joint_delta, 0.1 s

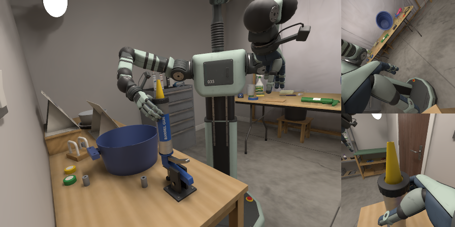R joints 141 60 17 110 -3 -26 -25, 486 -197 295, -20 74 -64, 97 25 -1, 78, tips 12 -6 104, 18 85 105, 3 85 106, -10 85 102. L joints 130 -5 5 58 -39 -111 -161, 502 159 360, -1 -1 -100, 87 -49 -1, 81, tips 13 11 103, 20 -89 104, 5 -89 105, -8 -34 56. Torso joints 761. Base. Camera 1052 17 433, -92 -29 -24, -28 96 -10

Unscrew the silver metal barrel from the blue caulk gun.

R599546457664584806613501t500499500i500499500m500499500r500501500 L499500500498500499499500t500500500i500500500m500500500r500500501 B500500500
